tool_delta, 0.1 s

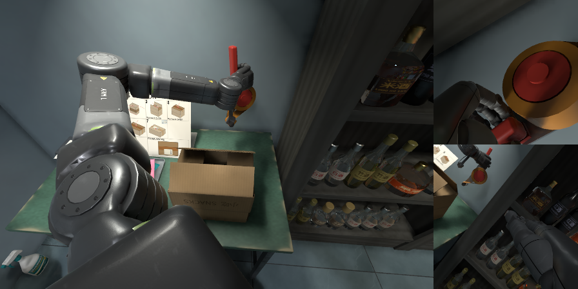R 448 285 -74, -5 94 34, -16 -34 93, 28, tips 55 104 74, 26 141 100, 4 153 102, -18 145 97, -40 121 87. L 67 339 685, -32 20 93, -95 0 -33, 16, tips 17 -30 124, 25 -60 125, 5 -60 125, -12 -59 121, -27 -59 109. Base. Head 52 46. Camera 1463, 0 72 70, 100 0 0

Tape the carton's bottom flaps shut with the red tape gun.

R500500500500500500499t500500500i501502497m500500500r500500500l499502497 L460500493517490502485t501459480i495524488m500511495r501506498l501502500 B500500500 E499500
